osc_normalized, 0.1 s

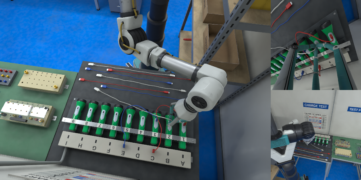R 577 -209 884, -2 -14 -99, 100 -8 -1, 0, tips 0 -5 199, 6 3 199, -7 4 200. Base. Camera 668 -429 1594, -39 17 -91, 40 92 0

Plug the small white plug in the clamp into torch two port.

[0.005, 0.001, 0.015, 0.000, 0.000, 0.000, 1.00, 0.000, -0.016, 0.003, 0.012, 0.006, 0.003, -0.016, 0.009, 0.003, 0.000, 0.000, 0.000]
